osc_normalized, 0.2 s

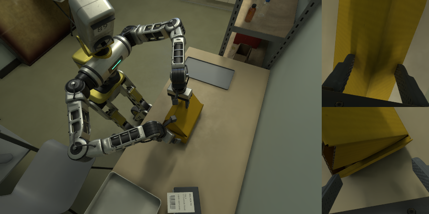R 510 -148 115, 18 41 -89, 96 -25 8, 108. L 491 7 168, 11 0 -99, -99 -2 -11, 63. Base. Camera 654 -424 908, -28 42 -86, 87 49 -5

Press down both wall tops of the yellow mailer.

[0.029, 0.081, -0.045, -0.041, 0.112, 0.334, -0.97, 0.000, 0.000, 0.000, 0.000, 0.000, 0.000, -0.13, 0.000, 0.000, 0.000]
